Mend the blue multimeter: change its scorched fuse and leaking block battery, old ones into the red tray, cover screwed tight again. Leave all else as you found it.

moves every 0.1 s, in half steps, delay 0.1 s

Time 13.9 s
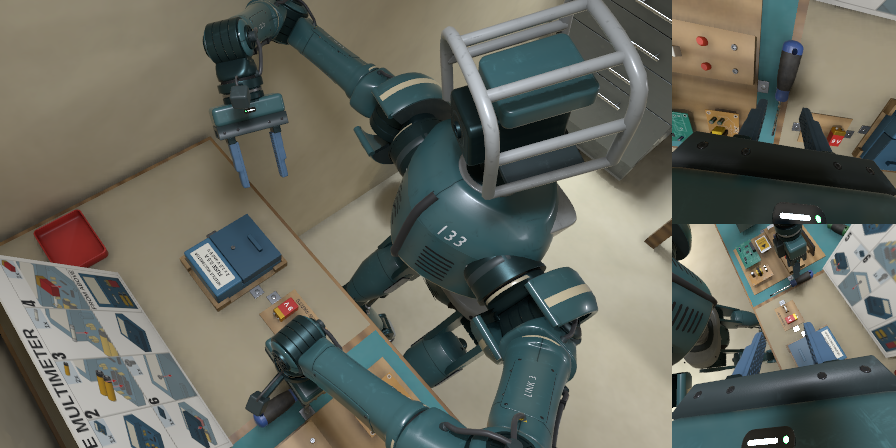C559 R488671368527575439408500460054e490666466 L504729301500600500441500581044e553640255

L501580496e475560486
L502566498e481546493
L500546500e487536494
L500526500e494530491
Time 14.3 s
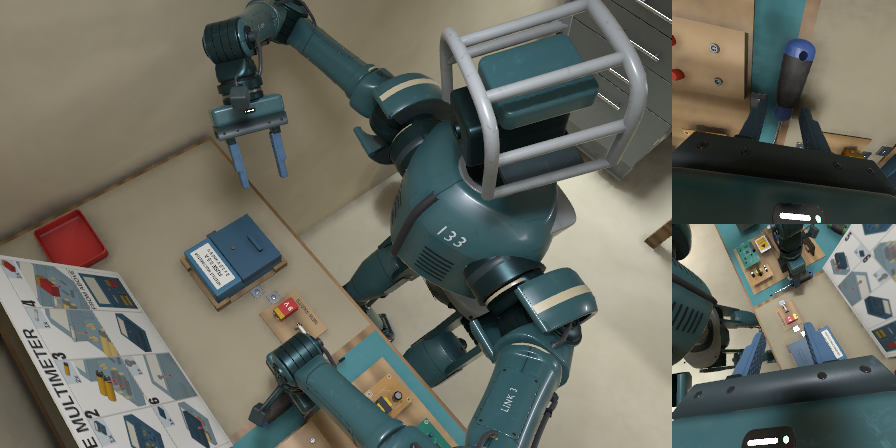C559 R488671368527575439408500460054e490666466 L504742300500600500440500580044e549650252

L500514500e498524490
L500506500
hold
hold
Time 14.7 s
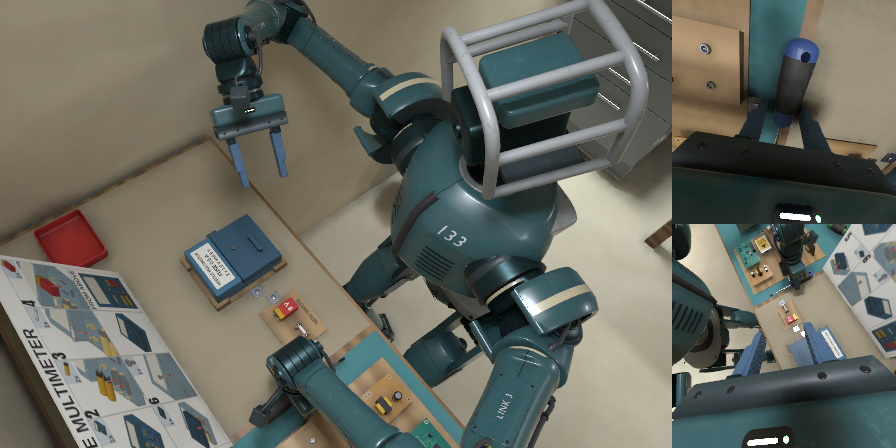C559 R488671368527575439408500460054e490665467 L504744300500600500440500580044e549653251

L500500500500500500460
L500500500500500500460
L500500500500500500460
L500500500500500500465
hold
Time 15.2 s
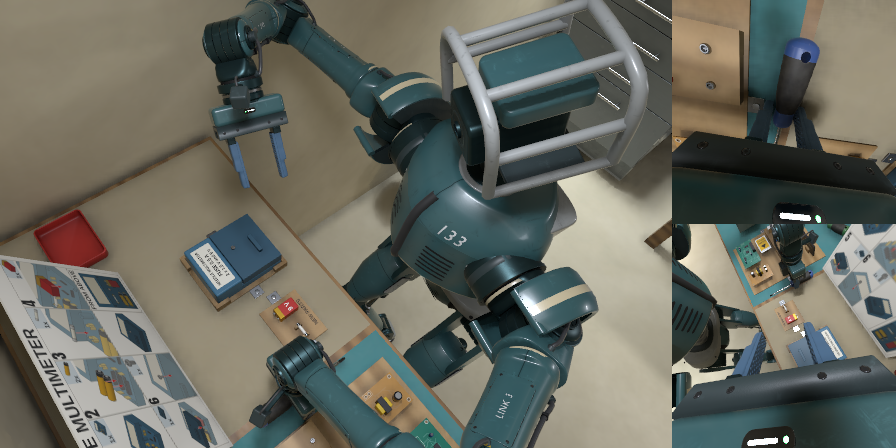C559 R488671368527575439408500460054e490666467 L504744300500600500440500580027e549653251

hold
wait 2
L500474500
L500446500
L498424502498506502500
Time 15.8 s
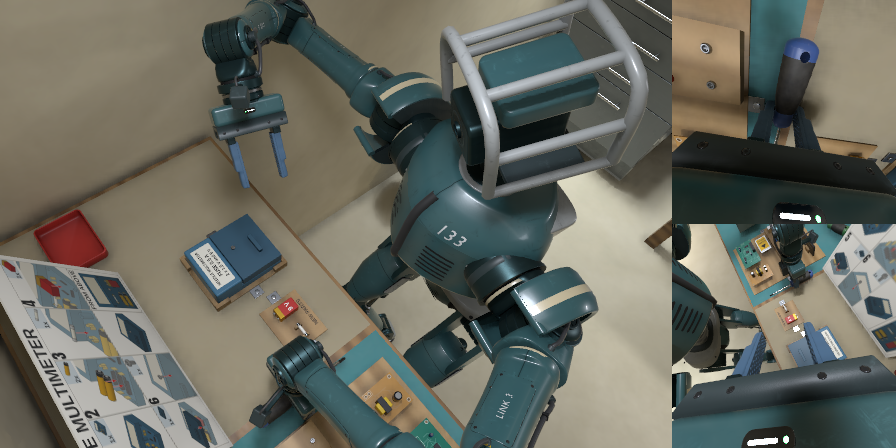C559 R488671368527575439408500460054e490666467 L504739300500600500440500580027e551650251

R503498495 L499416504497516505500
R514492472 L498416512492536513500
R525484441 L499420520489554522500
R539474411 L498426529489572530500
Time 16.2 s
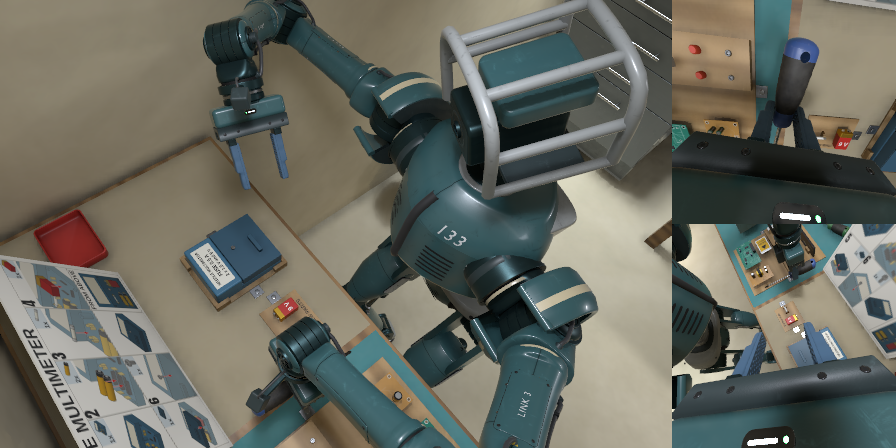C559 R491670362527575439408500460054e487664462 L504722303490599496461499592027e556642251

R545470398 L497428533491582536500e547474489
R540474409 L498430537498586537500e555488479
R531480428 L498430541504588538500e562508468
R519486454 L501428546510588537500
